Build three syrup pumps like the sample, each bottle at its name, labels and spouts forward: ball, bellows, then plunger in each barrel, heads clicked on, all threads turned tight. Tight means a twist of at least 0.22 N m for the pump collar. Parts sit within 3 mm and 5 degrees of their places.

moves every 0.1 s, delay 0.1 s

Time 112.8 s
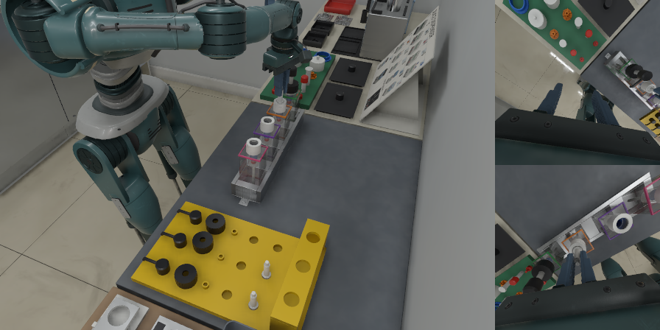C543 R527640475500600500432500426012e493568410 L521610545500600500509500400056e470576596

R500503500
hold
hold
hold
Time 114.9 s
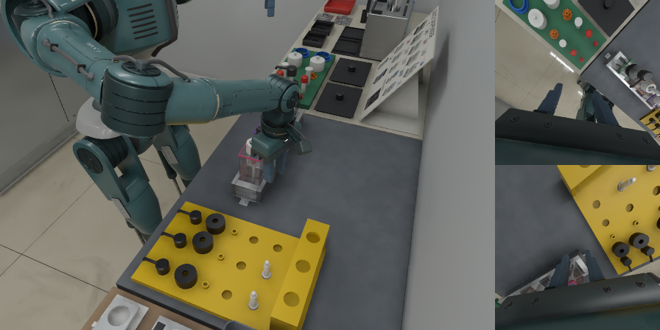C543 R519652401500600500432500426029e467569356 L521610545500600500509500400056e470576596

R494518443
R493518444
R493518444
R494516447e482505490
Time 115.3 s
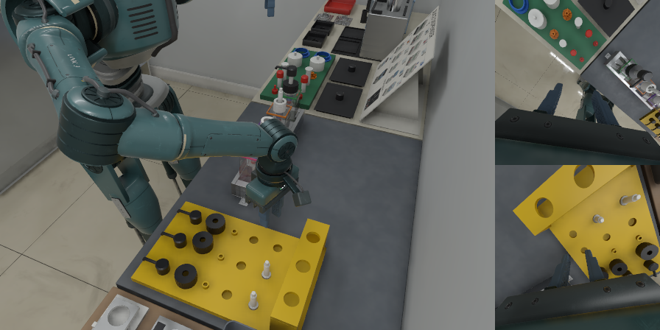C543 R516660376500600500432500426029e455573347 L521610545500600500509500400056e470576596

R496513459e488503494
R498508472e494502497
R498504486e498502499
hold
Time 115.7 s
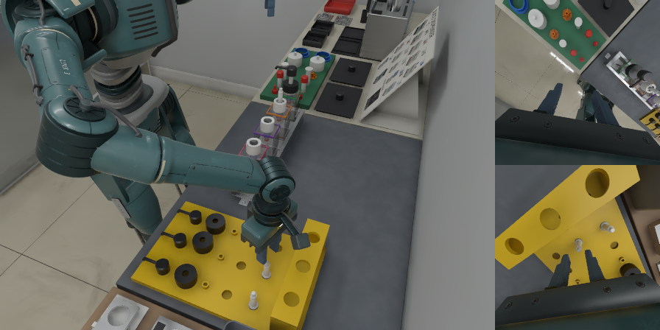C543 R515665361500600500432500426029e450575344 L521610545500600500509500400056e470576596

hold
hold
hold
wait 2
R501508500 Le502506500
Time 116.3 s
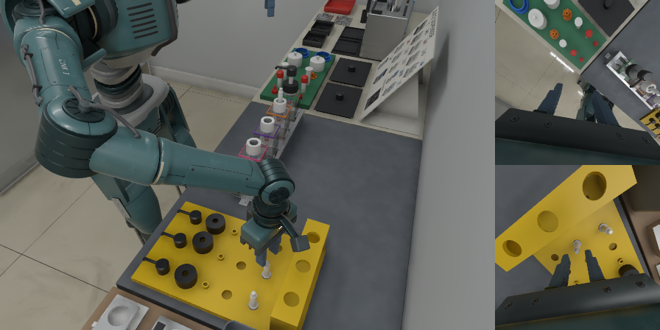C543 R514665359500600500432500426029e449575344 L521610545500600500509500400056e470576596

R501516501
R500518501
R500516500
R500515500
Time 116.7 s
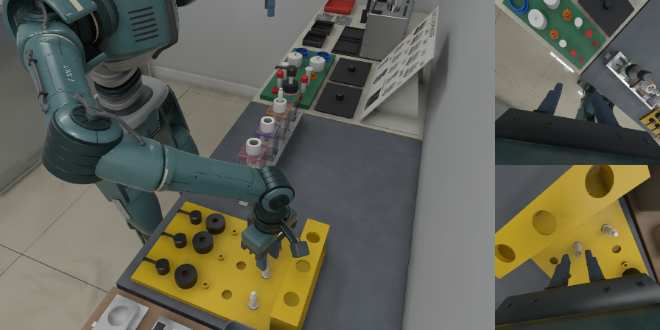C543 R515671360500600500432500426029e450579345 L521610545500600500509500400056e471577596

R500512500
R500507499
hold
R500500500
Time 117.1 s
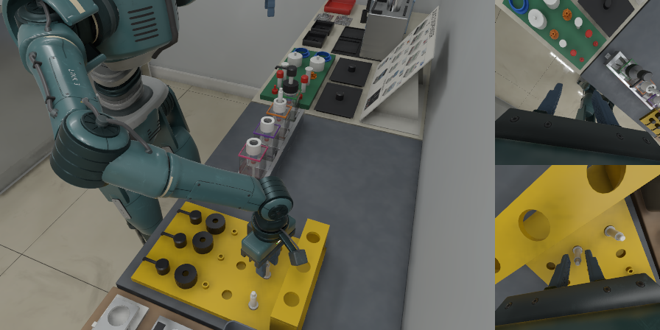C543 R515676360500600500432500426029e452581346 L521610545500600500509500400056e470577596

R500500501500500500481
hold
R500500500
hold
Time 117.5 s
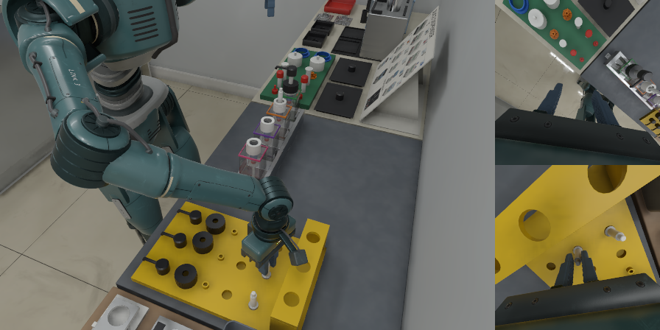C543 R515676360500600500432500426013e452581346 L521610545500600500509500400056e470577596

R500500500500500500496
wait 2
R500493500
R500485501
R500477505
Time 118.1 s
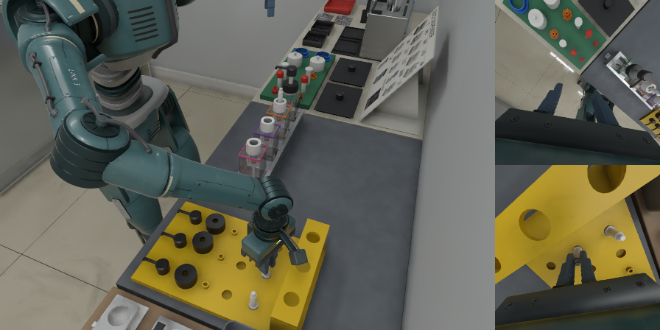C543 R515675360500600500432500426012e451581346 L521610545500600500509500400056e470577596

R500471513
R502469529
R502471544
R502472552e515483507
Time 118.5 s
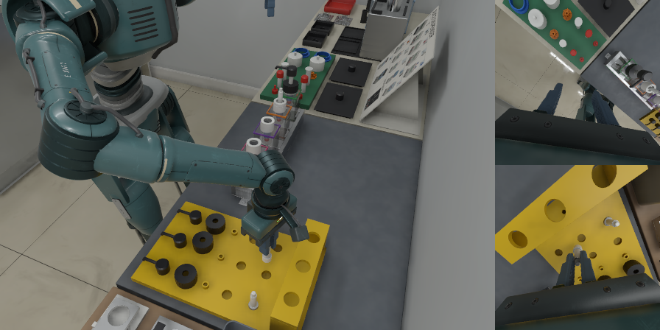C543 R515663366500600500432500426012e450575345 L521610545500600500509500400056e470577596

R502472553
R502472553
R502473552
R502473552
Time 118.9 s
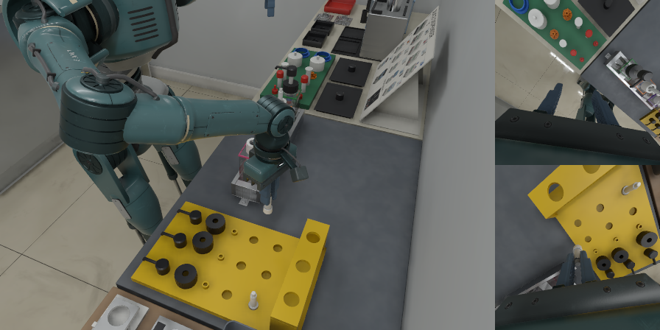C543 R516650390500600499432500426012e458568349 L521610545500600500509500400056e471577596

R502472553
R502473553e525484524
R501476554
R502482556
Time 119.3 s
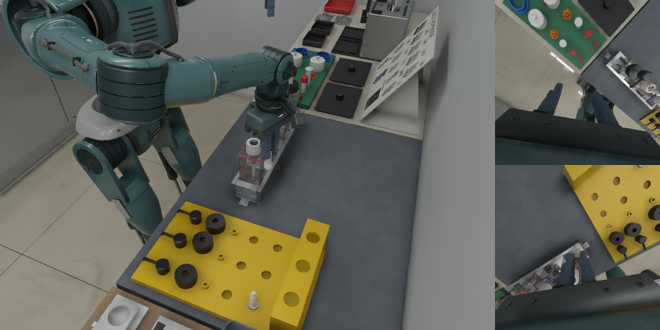C543 R516638413500600499432500426012e469562358 L521610545500600500509500400056e471577596

R503489557
R502495557
R502498555
R501500543
